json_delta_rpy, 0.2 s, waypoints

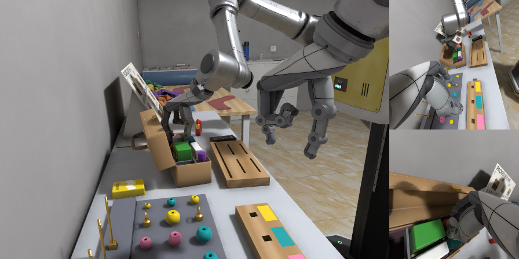R 646 -15 91, 7 -4 -100, 77 -64 7, 30, tips 15 27 134, 25 74 135, 7 74 135, -11 43 71. L 504 369 205, 1 1 -100, -50 87 0, 33, tips 13 -17 134, 16 -85 135, 7 -47 80, -11 -43 71. Base. Camera 698 730 354, -13 -94 -31, -99 15 -3

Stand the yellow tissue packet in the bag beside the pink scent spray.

{"right": {"position": {"x": 0.1, "y": 0.0, "z": 5.0}, "thumb": {"thumb_x": -0.3, "thumb_y": 0.2, "thumb_z": 0.0}, "middle": {"middle_x": 0.0, "middle_y": -0.1, "middle_z": 0.0}, "ring": {"ring_x": 0.0, "ring_y": 0.1, "ring_z": 0.0}}, "left": {"position": {"x": 3.2, "y": -3.0, "z": 3.8}, "rotation": {"roll": -0.6, "pitch": 0.1, "yaw": 1.5}, "grip": 0.36, "thumb": {"thumb_x": -1.0, "thumb_y": 4.0, "thumb_z": 0.0}, "index": {"index_x": 0.0, "index_y": -4.0, "index_z": 0.0}, "middle": {"middle_x": 0.1, "middle_y": 0.0, "middle_z": -0.2}, "ring": {"ring_x": 0.0, "ring_y": -0.2, "ring_z": 0.0}}}
